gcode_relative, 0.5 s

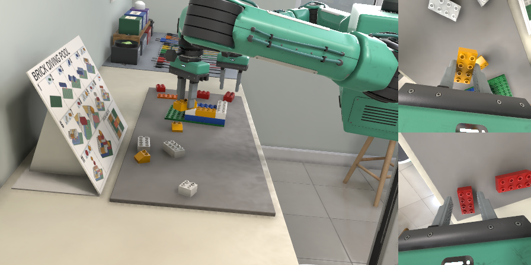R 504 -347 65, 0 0 -100, 100 3 0, 46. L 552 82 122, 0 1 -100, 87 -49 0, 30. Base. Camera 239 1287 523, 20 -91 -37, -96 -25 10

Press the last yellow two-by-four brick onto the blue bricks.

T1 G91 G1 X1.3 Y-20.7 Z-5.3 A0.4 B0.0 C-0.9 S46.5
T2 G91 G1 X-3.0 Y-140.6 Z-0.5 A0.2 B-0.1 C-28.6 S20.8
